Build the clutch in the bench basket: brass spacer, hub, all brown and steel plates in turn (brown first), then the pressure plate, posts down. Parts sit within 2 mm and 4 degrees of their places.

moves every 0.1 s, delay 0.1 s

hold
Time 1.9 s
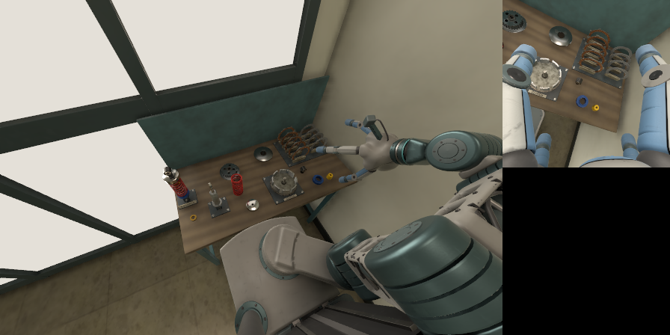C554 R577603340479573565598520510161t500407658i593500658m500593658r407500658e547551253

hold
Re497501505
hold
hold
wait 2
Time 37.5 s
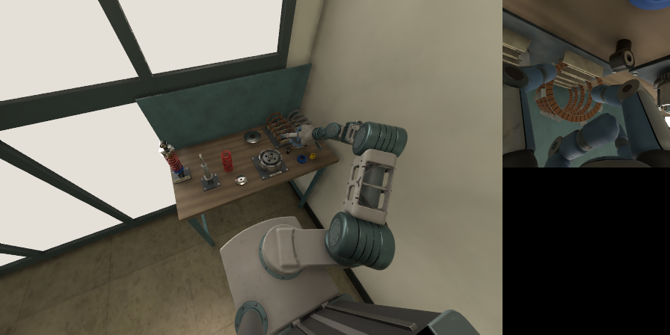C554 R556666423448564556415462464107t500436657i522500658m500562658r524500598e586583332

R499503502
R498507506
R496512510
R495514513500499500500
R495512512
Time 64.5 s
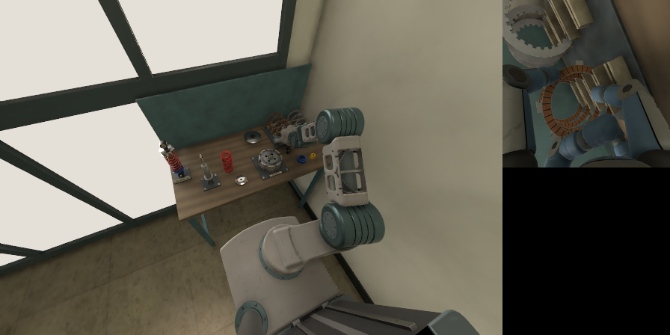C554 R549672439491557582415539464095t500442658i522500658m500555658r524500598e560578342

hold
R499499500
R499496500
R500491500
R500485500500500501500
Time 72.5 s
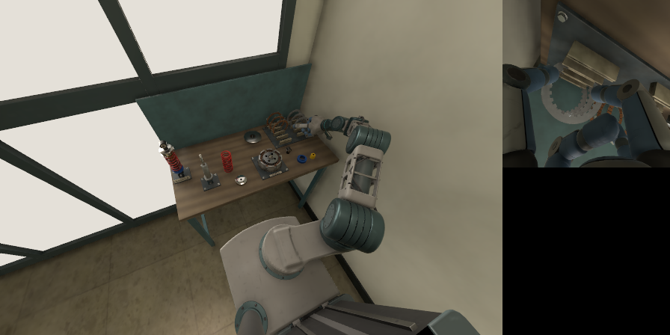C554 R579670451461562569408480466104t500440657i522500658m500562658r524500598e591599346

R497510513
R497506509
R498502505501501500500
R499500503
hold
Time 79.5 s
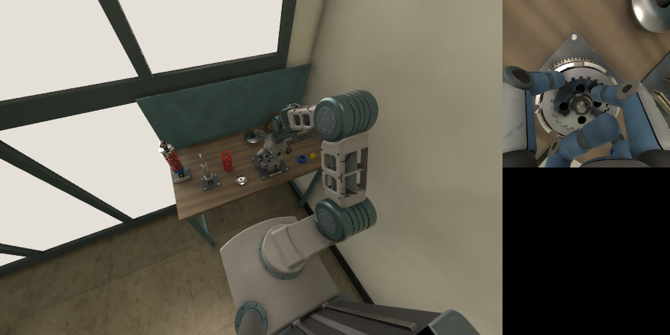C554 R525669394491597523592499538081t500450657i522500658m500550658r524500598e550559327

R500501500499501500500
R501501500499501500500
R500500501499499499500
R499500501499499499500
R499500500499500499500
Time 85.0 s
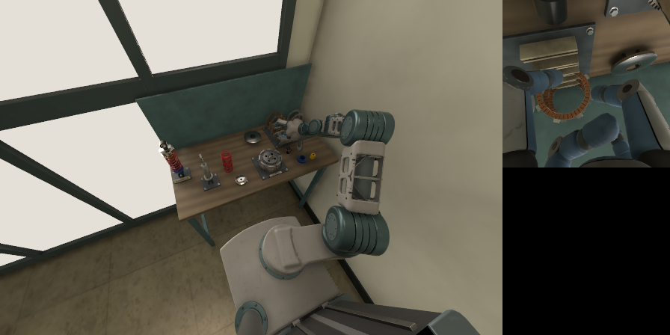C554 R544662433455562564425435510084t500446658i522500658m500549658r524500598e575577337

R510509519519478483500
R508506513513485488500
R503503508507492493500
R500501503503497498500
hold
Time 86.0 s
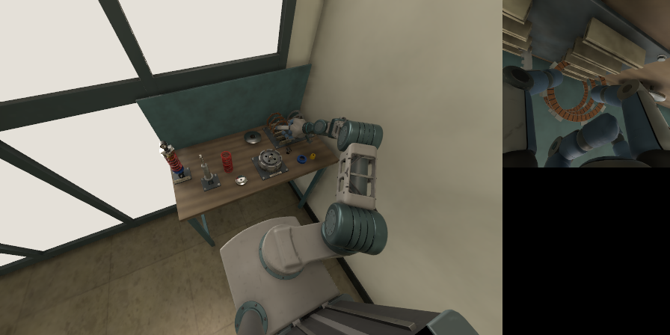C554 R549667442448557563415462464087t500445658i522500658m500551658r524500598e581591344

hold
hold
hold
hold
hold
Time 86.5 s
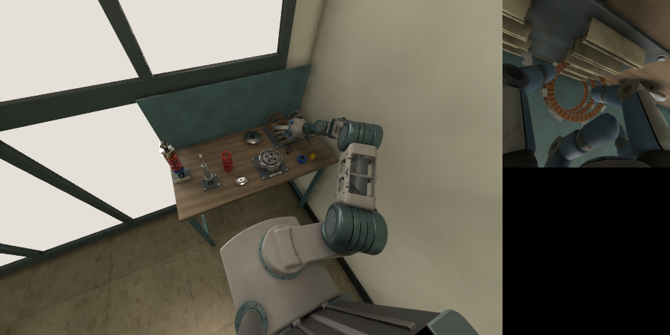C554 R549667442448557563415462464107t500436658i522500658m500562658r524500598e581591344

hold
R499503502
R498506505
R496511510500500499500
R494514512
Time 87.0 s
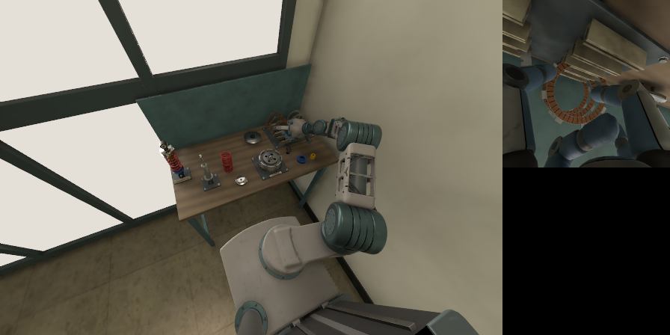C554 R548668443448557563415462464107t500436658i522500658m500562658r524500598e581592345

R495511511
R496507509
R498502506
R497501503
hold
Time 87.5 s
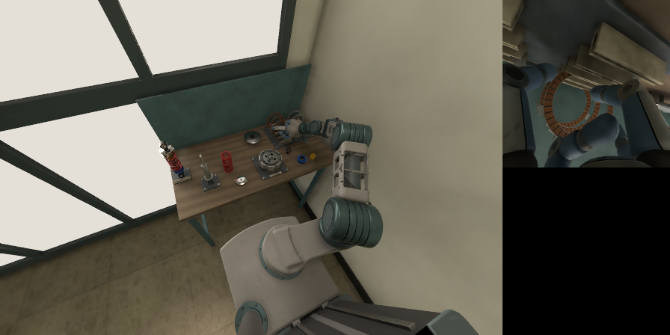C554 R546673448448557563415462464107t500436658i522500658m500562658r524500598e579597350

R500500501
hold
R500500500
hold
Rt500506500m500485500
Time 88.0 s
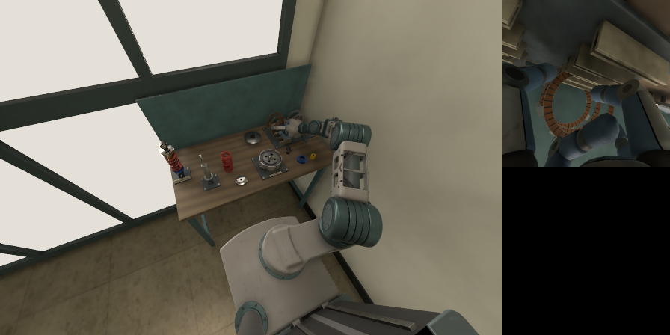C554 R546673449448557563415462464107t500436658i522500658m500562658r524500598e579597350

hold
Rm500485500
Rt500505500m500485499
Rt500507500m500483498
Rt500509499
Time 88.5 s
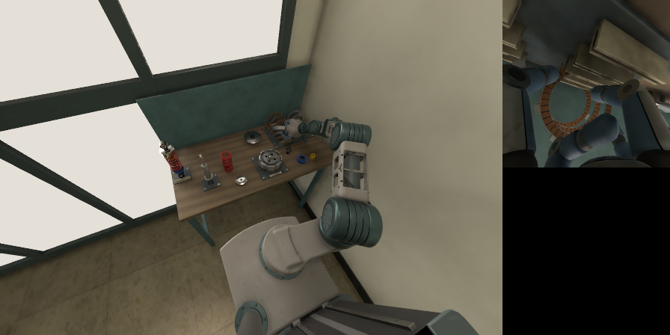C554 R546673448448557563415462464095t500440658i522500658m500553658r524500598e579597350

Rt500511499
Rt500513498
Rt500515498
R500500500500500500500
hold
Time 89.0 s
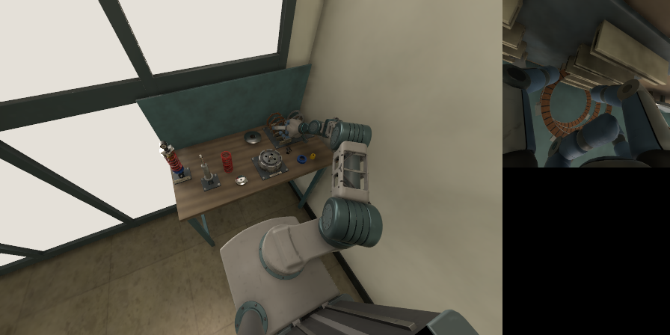C554 R546673448448557563415462464095t500441657i522500658m500554659r524500598e580597350

hold
R499498500
R499495500
R499489500
R500484500
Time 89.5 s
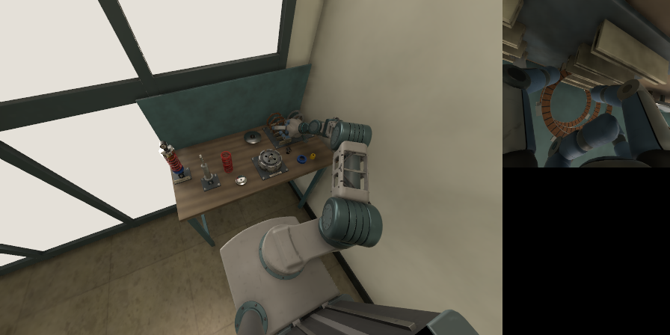C554 R546672448448557563415462464095t500442657i522500658m500555659r524500598e579597350

R500480497498502501500
R499476494496504503500
R497476488492509508500
R494480482487515514500
R491486475482523520500
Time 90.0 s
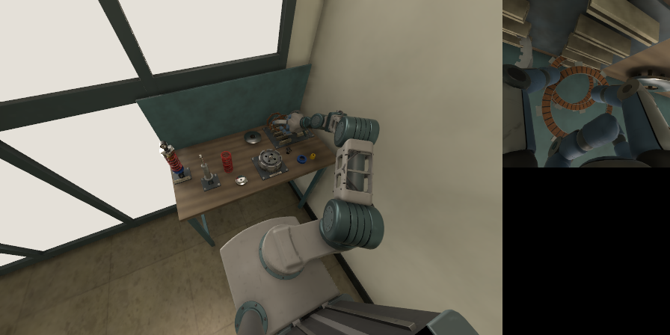C554 R546663447449558564415458469095t500442657i522500658m500555659r524500598e578587346

R489490470478528524500
R488493467476531526500e487473475
R488494467476532527500e487476474
R488494466477533528500
R487494466478533528500
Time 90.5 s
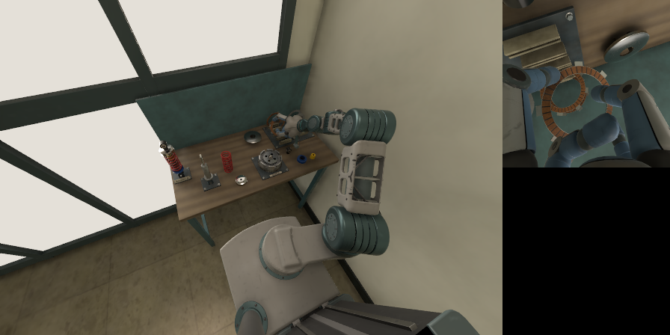C554 R540656430456562565444425534095t500442657i522500658m500555659r524500598e572572333

R487495467478533528500
R488496467479534528500
R488497467479535528500
R488499467479535527500
R487503468479535526500
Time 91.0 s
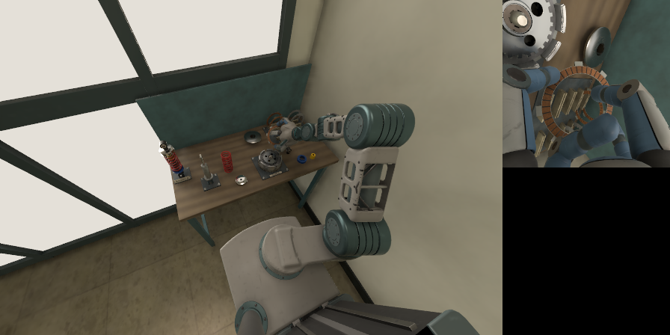C554 R535654414463566565511433574095t500442657i522500658m500555659r524500598e566560320

R487508468478535524500e487492481
R488512470478535522500e488494486
R490515473479534519500
R491516479484527515500
R493516485489520510500
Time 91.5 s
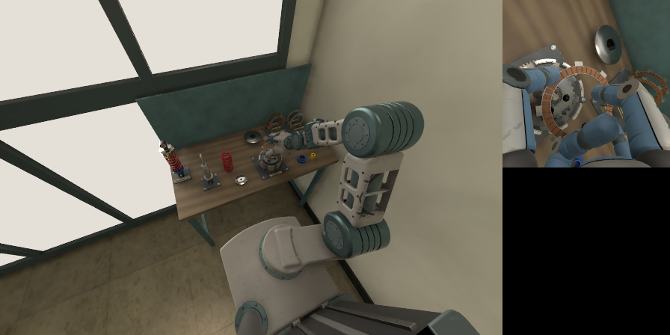C554 R529657397472576559577481561095t500442657i522500658m500555659r524500598e559554312

R497512490493511506500
R498509496497505502500
hold
R499501500500500500500
R500500500
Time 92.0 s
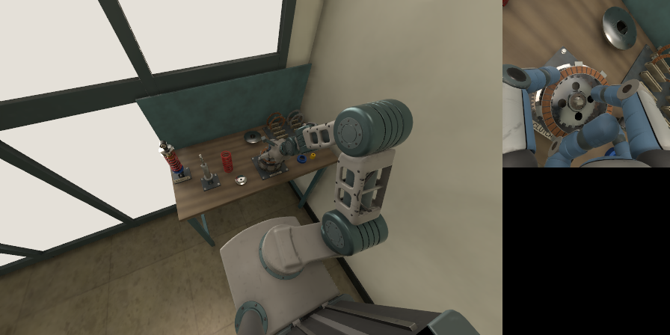C554 R526664391477581554592500540095t500442657i522500658m500555659r524500598e556555313

hold
hold
R500501500
R500504500
R499507501500500499500
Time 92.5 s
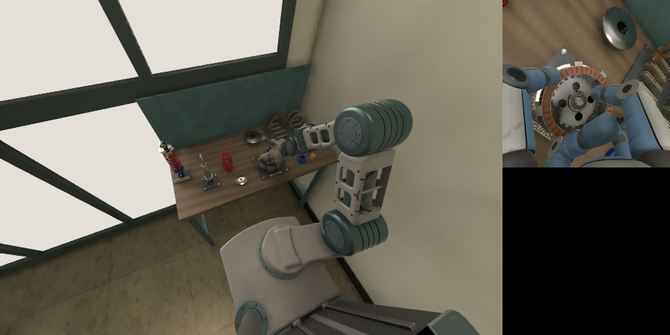C554 R526664391477581554592500540095t500442657i522500658m500555659r524500598e557555314

R499509501
R499509500500501499500
R500508500
R499505500
R500503500
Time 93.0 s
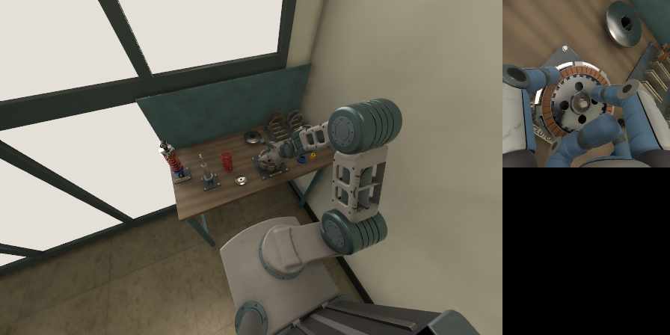C554 R526669392478581554592499539095t500442657i522500658m500555659r524500598e555557317

R500502500
hold
R500500500
hold
hold
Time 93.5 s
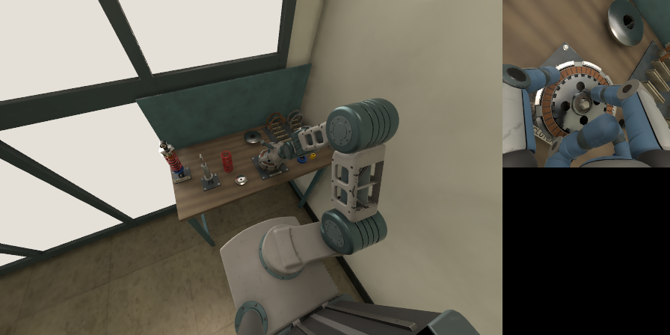C554 R526670392478581554592499539095t500442657i522500658m500555659r524500598e554557318

Rt500492500m500508500
Rt500489500m500512500
Rt500485499m500515499
Rt500495500m500506499
Rt500504500m500498499
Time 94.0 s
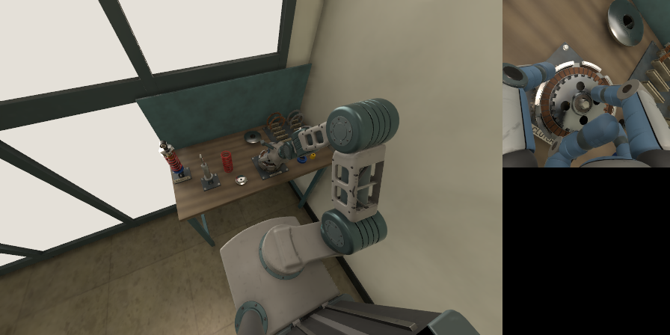C554 R526670392478581554592499539113t500432657i522500658m500564659r524500598e554557318

Rt500508501m500494499
hold
Rm500497500
Rm500498500
Rt500501500
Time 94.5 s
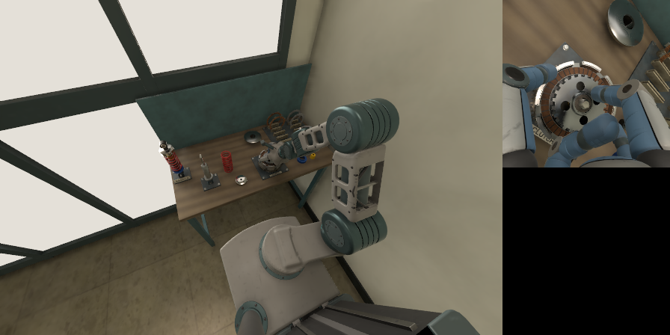C554 R526670392478581554592499539106t500437658i522500658m500561658r524500598e554557318

hold
hold
R500497500
R501493501500498499500
R504486505503494496500
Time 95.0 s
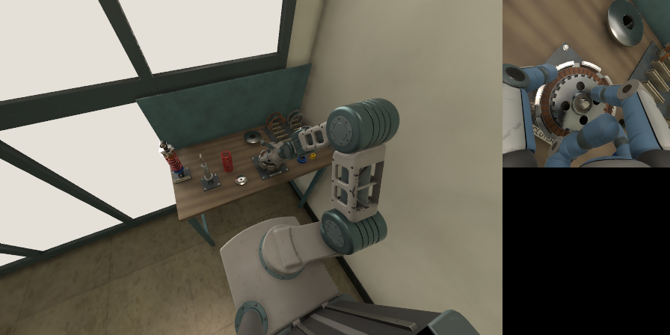C554 R526669392478581554592499539104t500438658i522500658m500560658r524500598e555557317

R508479510506489493500
R513473517510482489500
R518470524514475484500
R523470529518471479500
R525472531520469475500
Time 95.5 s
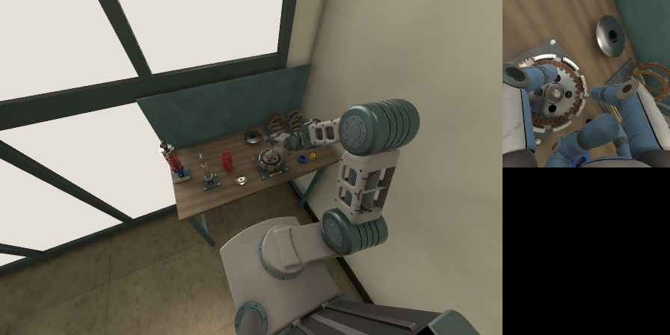C554 R530659397477578558581482556104t500438658i522500658m500560658r524500598e560554313

R527480533520467472500
R527489536520467469500e513511513
R528501537519467467500e514519519
R529509537518466465500e515520526
R529515538517466463500e515524532
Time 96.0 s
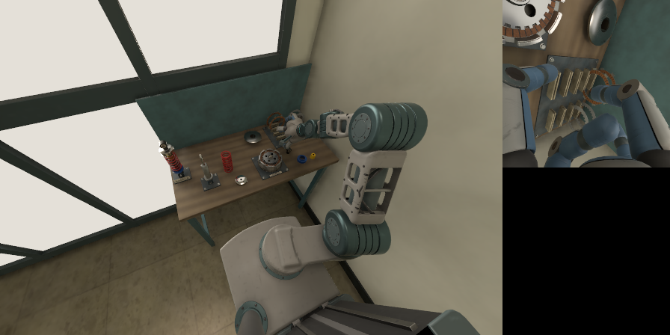C554 R544649415475567569518433572104t500438658i522500658m500560658r524500598e567558317

R529518540517467462500
R529517538518468462500
R529517537518468461500
R529518538516468460500
R529518539515469460500
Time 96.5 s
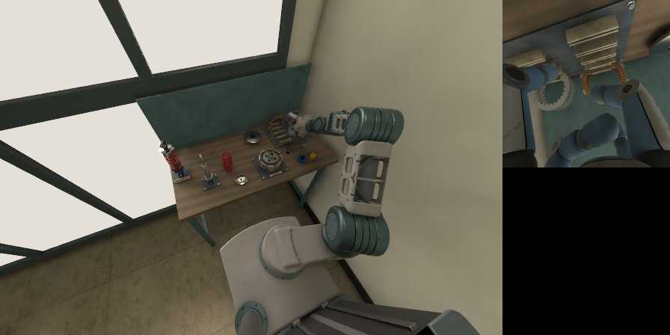C554 R560657437475562574427437527104t500438658i522500658m500560658r524500598e575572334

R528518538514469461500
R526519537513471462500e513540525
R520520534511476468500
R513520529508482476500
R504518523505489485500
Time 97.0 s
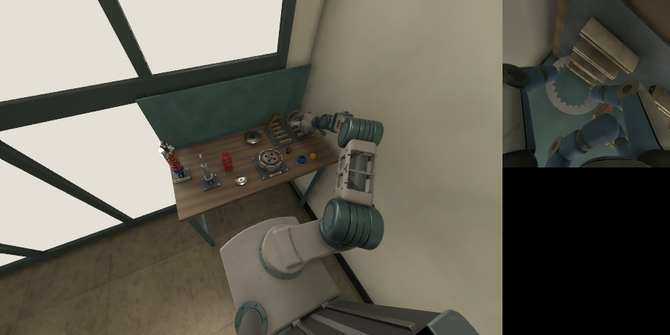C554 R575667457475561576404498470104t500438658i522500658m500560658r524500598e582592347

R499515518502495492500
R496510512501499497500
R496506508
R497503505
R499500503
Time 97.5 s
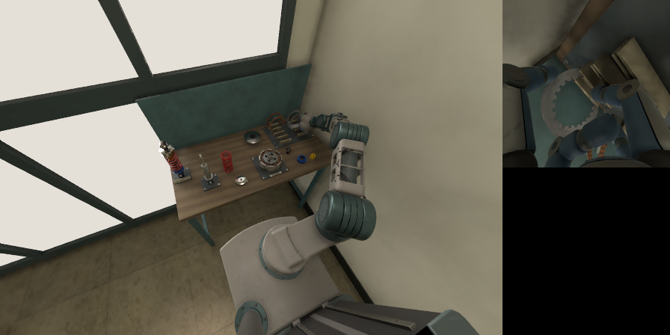C554 R575674466476561576409513460104t500438658i522500658m500560658r524500598e582601355

hold
hold
R499500500
hold
hold
